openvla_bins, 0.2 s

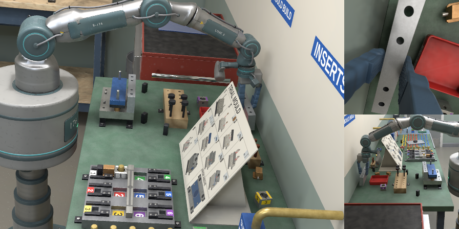R 277 -34 1980, 0 87 49, -100 3 -6, 27. Base. Camera 967, 11 -87 -48

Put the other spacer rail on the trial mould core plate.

112 95 118 128 128 128 0 128 128 128
